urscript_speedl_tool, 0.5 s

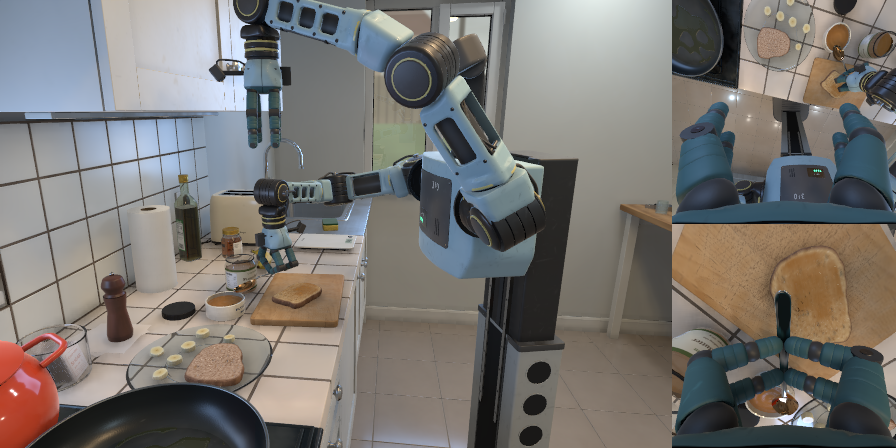R -153 411 1046, 3 100 4, 62 1 -79, 1, tips 19 -9 108, 19 8 108, -19 7 108, -19 -8 108. L -128 46 795, 0 100 0, -11 0 99, 112, tips 19 66 131, 19 -66 131, -19 -66 131, -19 66 131. Base. Camera 489, 0 25 97, 100 0 0

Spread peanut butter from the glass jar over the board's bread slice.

speedl(in_tool([0.094, 0.024, 0.051, 0.02, 0.00, -0.68]), a=5) # right
rq_move(254) # right
set_thumb([0.000, 0.000, 0.000]) # right
set_index([0.000, 0.000, 0.000]) # right
set_middle([0.000, 0.000, 0.000]) # right
set_ring([0.000, 0.000, 0.000]) # right
speedl(in_tool([0.000, 0.002, 0.000, 0.00, 0.00, 0.00]), a=5) # left
rq_move(0) # left
set_thumb([0.000, 0.000, 0.000]) # left
set_index([0.000, 0.000, 0.000]) # left
set_middle([0.000, 0.000, 0.000]) # left
set_ring([0.000, 0.000, 0.000]) # left
set_base([0.000, 0.000, 0.000])
